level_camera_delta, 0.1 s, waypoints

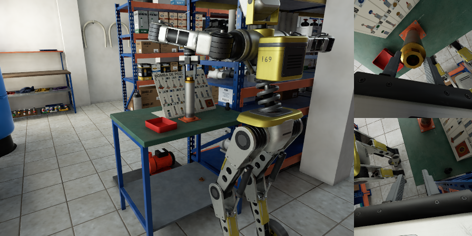R 442 131 1392, -51 82 -26, -45 0 89, 40. L 70 169 1331, 0 100 0, 93 0 -36, 50. Base. Camera 426, -1 30 95, 100 2 0

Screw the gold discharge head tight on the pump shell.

R500500500501500500500 L500499501500418500500 B500500501
